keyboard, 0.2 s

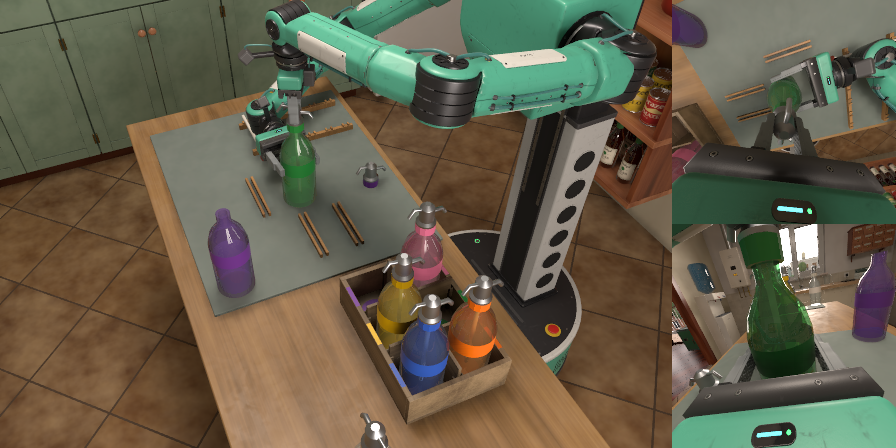R -100 942 1122, 47 0 -88, -88 0 -47, 78. L -100 804 1125, -1 100 -1, 8 1 100, 27. Base. Camera 1055, -1 71 70, 100 2 0

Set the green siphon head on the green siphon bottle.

R> x10 L> a1 r5 e8 x27
